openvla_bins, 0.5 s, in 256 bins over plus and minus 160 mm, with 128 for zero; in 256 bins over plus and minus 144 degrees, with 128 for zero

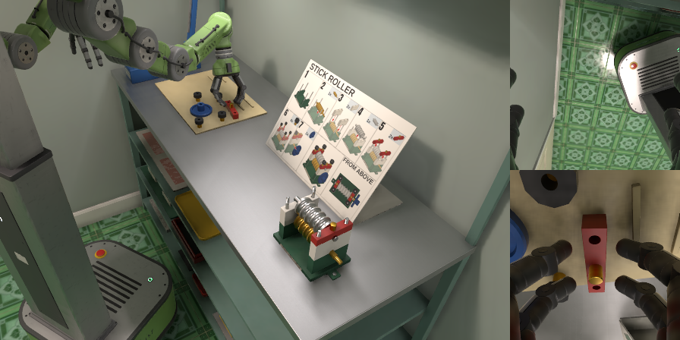R -89 -245 1503, 11 94 32, 94 -20 28, 36, tips 19 -26 146, 18 26 147, -18 26 146, -18 -26 146. L -595 -401 1496, -2 77 63, 63 50 -60, 126, tips 18 74 147, 18 -74 147, -18 -74 147, -18 74 147. Base. Camera 809, 2 -77 -63

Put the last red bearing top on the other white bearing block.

128 133 132 128 128 128 72 128 128 128 128 128 128 128 128 128 128 128 128 128 128 128 128 128 128 255 128 128 128 128 128 128 128 128 128 128 128 128 128 128 128
